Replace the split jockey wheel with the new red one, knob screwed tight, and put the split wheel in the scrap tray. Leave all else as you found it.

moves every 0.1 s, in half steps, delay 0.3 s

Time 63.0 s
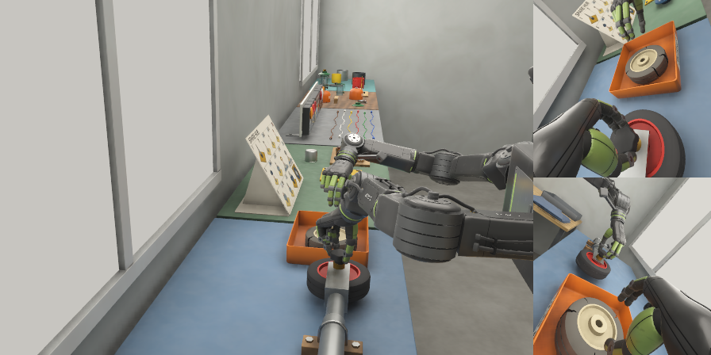C518 R552630601482591461463458417059t515510624i523584625m507584625r490540566l479539560e637609624 L543632524500600500526500404032t519477624i524429625m505430625r490457556l478458551e562575427

L510498499499560498500t496458482m501516493
L512498499499556498500t494459482
L514498498499552498500e495520535
L516498498499540498500t491460482m501515494
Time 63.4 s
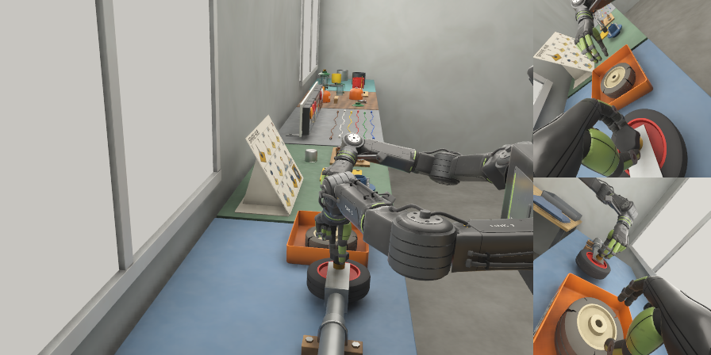C518 R552630601482591461463458417059t515510624i523584625m507584625r490540566l479539560e638609624 L542632525499600500488500401030t524476624i523429625m505432624r490457556l478458551e561583430

L516498498499522498500
Lt488460482
hold
Lt486460482m502514494
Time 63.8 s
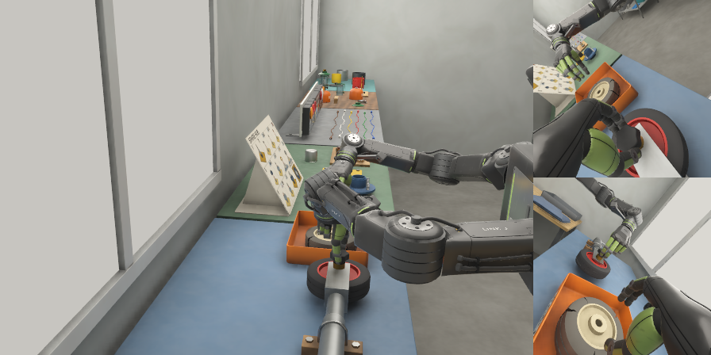C518 R552630601482591461463458417059t515510624i523584625m507584625r490540566l479539560e638609624 L542632525500600501464501407030t525476624i522428625m504433624r490457556l478458551e560586434

Rt500489500i500511500m500511500 L515498496498504499500t493479494i500512497m501507497
Rt500478499i500522499m500522500 L515498496498498499500t501500500i500501500m500501500
Rt500480499 L515498496498494499500t501502500i500498500m500498500
L515498496500492500500t501504500i500496500m500496500
L509498495500492500500t498510500i500489500m501490500r500501502l500501501
